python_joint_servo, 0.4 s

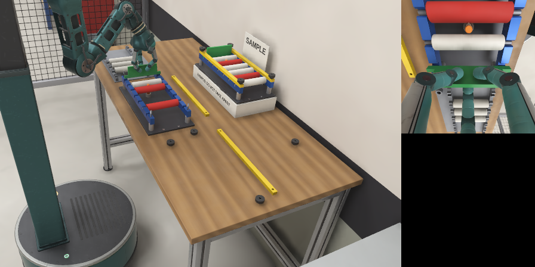R joints -27 -2 131 -30 -102 -135, 361 94 104, 0 7 -100, -87 49 4, 15, tips 0 -18 152, 16 9 152, -10 6 154. Torso joints 710. Base. Camera -74 -1238 756, 40 72 -57, 90 -44 7
arm.servo_j([-0.477, -0.036, 2.294, -0.527, -1.784, -2.364])
arm.gripper.move(0.015)
arm.move_thumb(0.000, -0.018, 0.152)
arm.move_index(0.016, 0.009, 0.152)
arm.move_middle(-0.010, 0.006, 0.154)
torso.move(0.710)
base.move(0.000, 0.000, 0.000)

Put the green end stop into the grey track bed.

arm.servo_j([-0.411, -0.076, 2.309, -0.438, -1.723, -2.339])
arm.gripper.move(0.000)
arm.move_thumb(0.000, -0.015, 0.151)
arm.move_index(0.013, 0.007, 0.151)
arm.move_middle(-0.001, 0.001, 0.149)
